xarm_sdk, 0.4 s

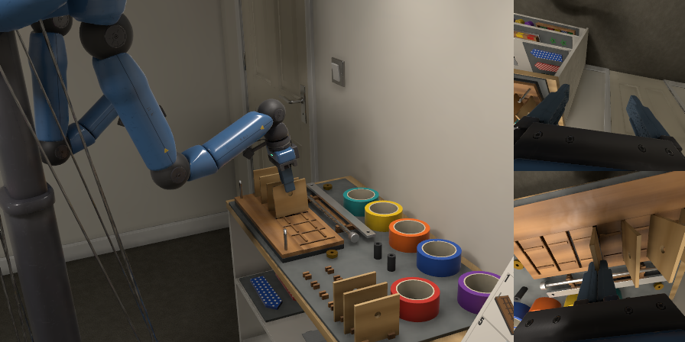R 535 -219 127, 16 -4 -99, 23 97 0, 5. L 376 249 178, 33 -8 -94, 23 97 0, 94. Base. Camera -375 -1544 814, 48 79 -37, 84 -54 -7
right.set_servo_cartesian([534.9, -218.5, 126.6, -179.9, 9.7, 166.7])
right.set_gripper_position(47)
left.set_servo_cartesian([376.1, 248.6, 177.9, -180.0, 20.1, 166.7])
left.set_gripper_position(850)
base.move(0.0, 0.0, 0.0)

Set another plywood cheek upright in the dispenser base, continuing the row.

right.set_servo_cartesian([532.9, -218.1, 121.2, -179.9, 9.8, 166.7])
right.set_gripper_position(2)
left.set_servo_cartesian([376.2, 248.4, 177.9, -180.0, 20.0, 166.7])
